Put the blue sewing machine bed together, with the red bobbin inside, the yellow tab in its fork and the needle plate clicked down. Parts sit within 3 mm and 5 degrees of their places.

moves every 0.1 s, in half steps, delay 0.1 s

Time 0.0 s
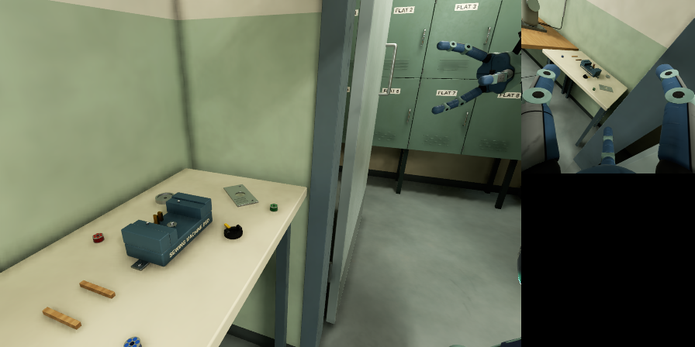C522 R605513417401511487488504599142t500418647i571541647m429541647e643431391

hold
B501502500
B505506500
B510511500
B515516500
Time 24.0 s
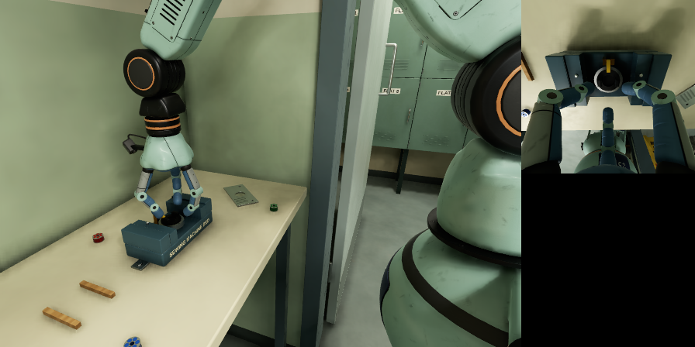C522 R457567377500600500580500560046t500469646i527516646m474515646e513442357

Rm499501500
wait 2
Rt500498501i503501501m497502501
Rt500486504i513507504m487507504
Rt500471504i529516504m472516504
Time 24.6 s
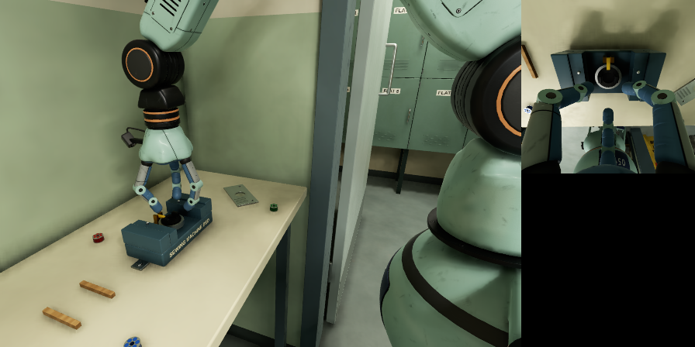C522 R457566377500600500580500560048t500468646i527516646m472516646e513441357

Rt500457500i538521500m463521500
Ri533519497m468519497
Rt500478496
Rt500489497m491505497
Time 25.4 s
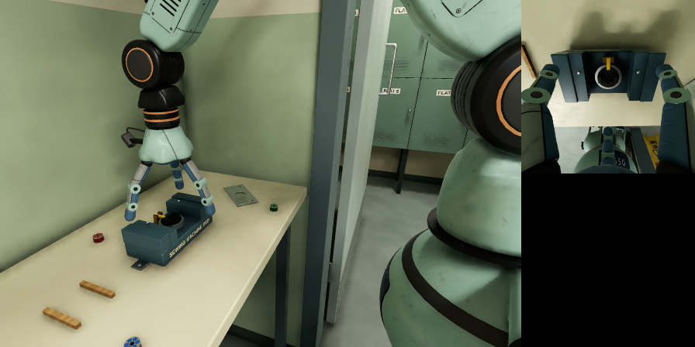C522 R457566377500600500580500560142t500418646i571541647m429541647e513441357

R496486500500496500500t500513500i490494499
R487480500500486500500t500512500m510495500
R475484498500476500500t500506499i493496499m509495499
R464492499500464500500t500505500i491494500m509495500
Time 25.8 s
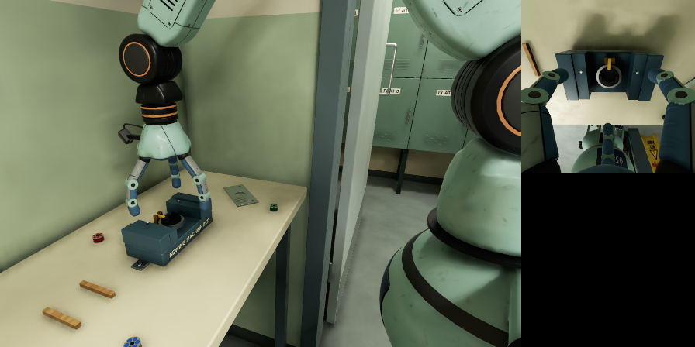C522 R455563377500600500575500566123t500432647i561535647m440535647e513441357

R455500499500456500500t500505500i490494500m509494500
R452508500500452500500t500506500i490494500m510494500
R449514499500450500500t500507500i490495500m510494500
R449516499498450501500t500507500i490494500m510494500
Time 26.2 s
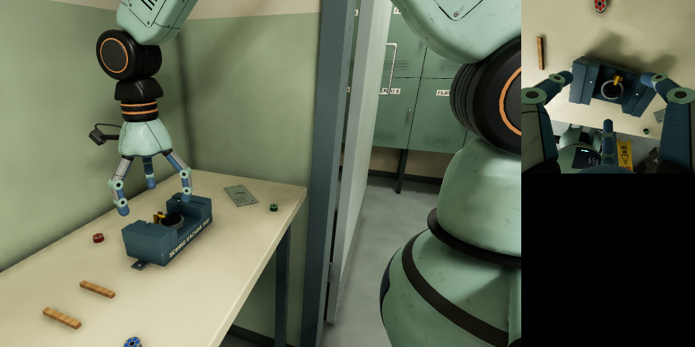C522 R445564377500600500549499587101t500438647i550528647m451528647e507447357

R451520498498450501500t500508500i490494500m510494498
R451522498500450500500t500508500i490494496m510494494
R449524499500450500500t500508500i490494492m510494491
R449526499500450500500t500508500i489494488m512494488
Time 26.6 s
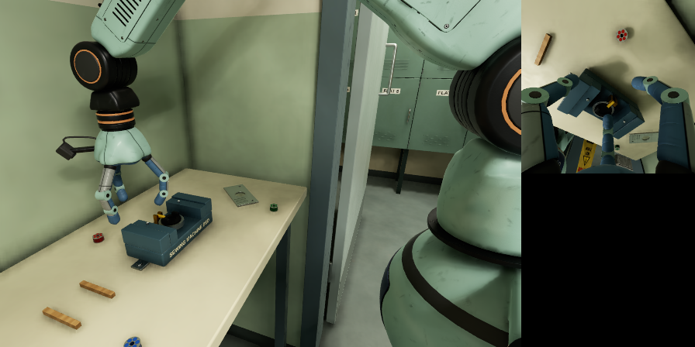C522 R434568377501600500514500599076t500448647i537521645m464521643e500455357

R450530497501450502500t500511495i490494489m510494491
R453532498499452503500t500512492i490495493m509495494
R453532499498452501500t500512489i497498497m502499498
R458534500500458500500t500513490i496498499m504498499
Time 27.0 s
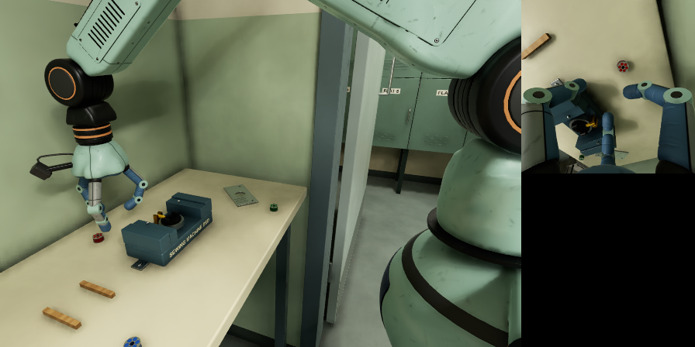C522 R424574376501600500476500597048t500461641i525515633m476514633e492466357

R466532498501466502500t500510493i497498500
R476528500501476502500t500508497
R487522500500486500500t500503501i497498499m503498499
R493516499500492500500t500504499i487492492m513492492
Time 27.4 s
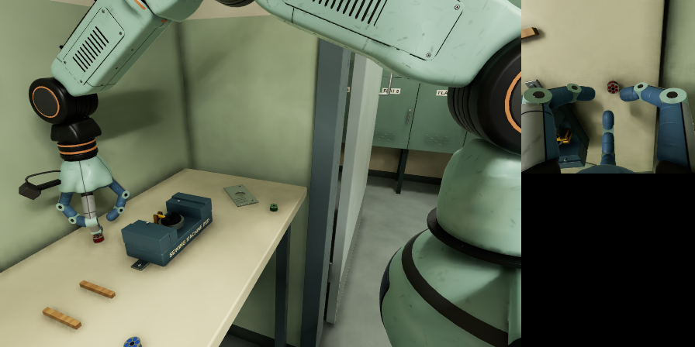C522 R417580376501600500456500590037t500472633i522513633m478513632e489473357

Rt500498499i500500499m500500501
R500502500t500501499i502502501m497502502
Rm493504504
hold
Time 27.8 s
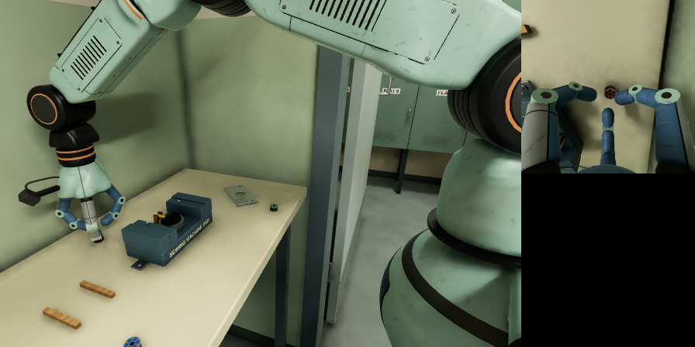C522 R416582376501600500453500588032t500474633i520511631m481511632e488475357

R498500501500496500500
R498502501500490500500
R497506503500482500500
R495514504500476500500
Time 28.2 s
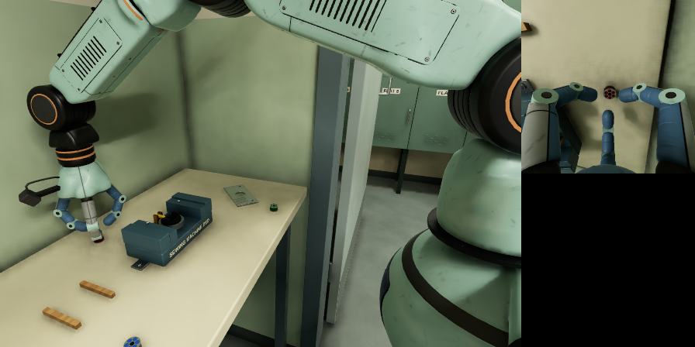C522 R416583376501600500448500586034t500475633i521513632m478512633e487476358

R497518503500480500500
R498520501500490500500
R498514501500496500500
R500506500
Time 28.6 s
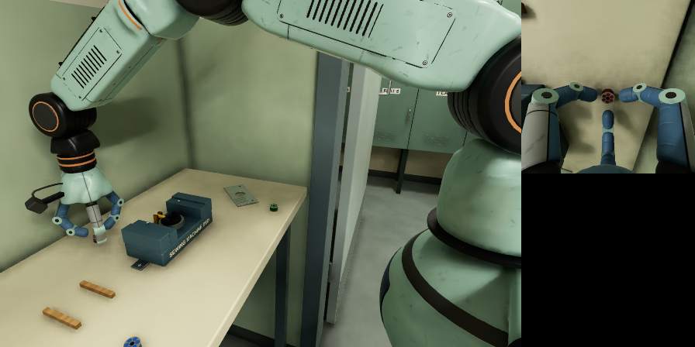C522 R415586377501600500439500579034t500475633i521513632m478512633e486479358

hold
hold
Rt500506500i496497500m504498500
hold
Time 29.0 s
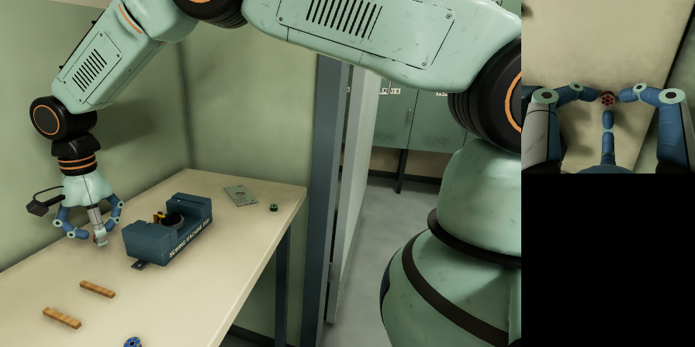C522 R415587377501600500438500579033t500476633i521513632m479512633e486479358

Rt500506500m504498500
Rt500504500i496498500m504497500
Rt500503500i496498500m504497500
Rt500503500i496498500m504497500
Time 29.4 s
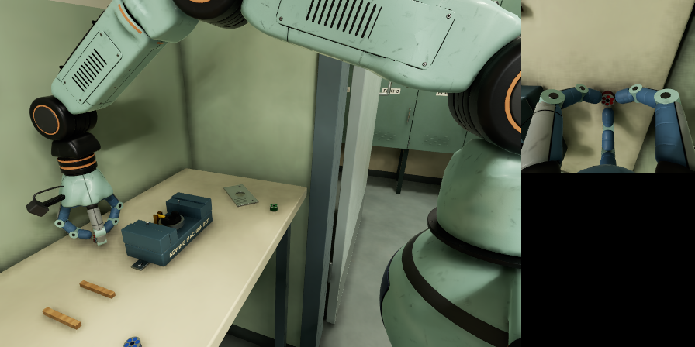C522 R415587377501600500438500579021t500482633i516509632m484509633e486479358

Rt500504500i496498500m505498500
Rt500504500i496498500m505498500
Rt500499500i500500501m502499500
R500502500t500501498i498498498m503498498
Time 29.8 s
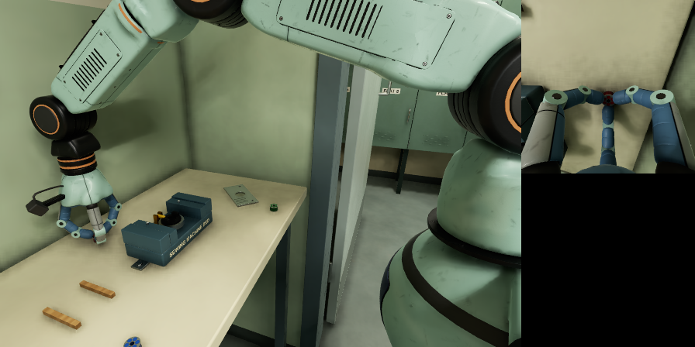C522 R415586377501600500438500579015t500485633i514508633m487508634e486479358

R500502500i497498497
R500498500i498499498
R500494500m502499498
R500488500
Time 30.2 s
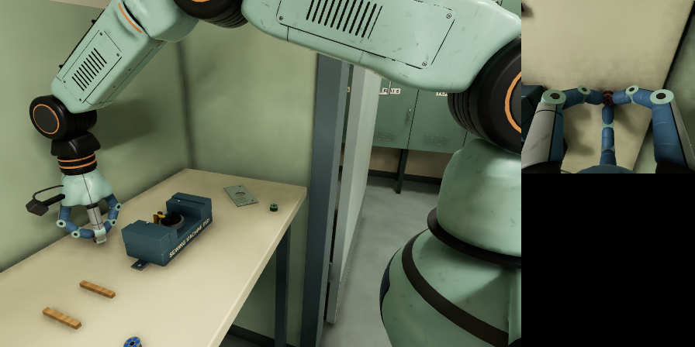C522 R415586377501600500438500579015t500484632i514508632m487507633e487479358

R500484500
R500480500
R500482500
hold
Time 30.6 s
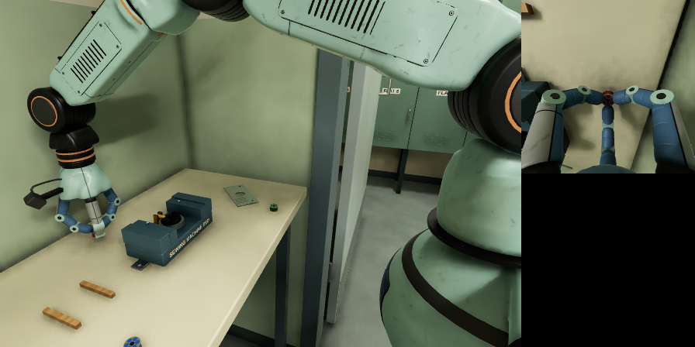C522 R415582377500600500438500579015t500484632i514508632m487507632e487476358

hold
hold
R503486501500502500500
R512470501500506500500
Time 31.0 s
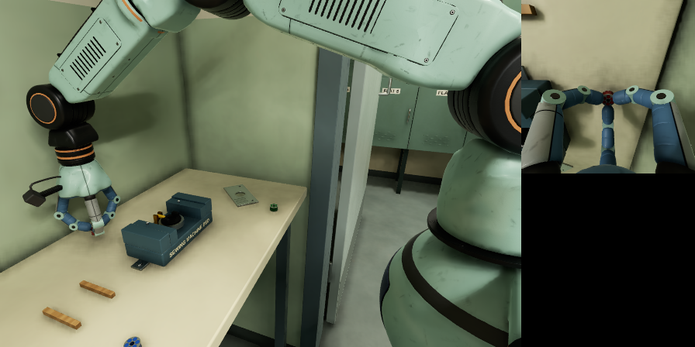C522 R416581377501600500439500579015t500484632i514508632m487507632e488475358

R534460502500512500500
R554456504500520500500
R575458505500530500500
R590466505500536500500
